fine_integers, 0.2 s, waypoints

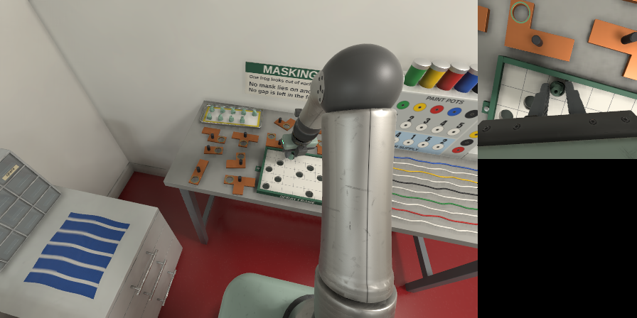R 583 91 31, 23 9 -97, 35 -94 0, 25. Camera 6 166 703, 60 13 -79, 22 -98 0
58326,9052,3125,-30253,-5430,-3709,2499

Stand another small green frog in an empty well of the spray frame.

58631,9442,6024,-30239,-5489,-3725,2499
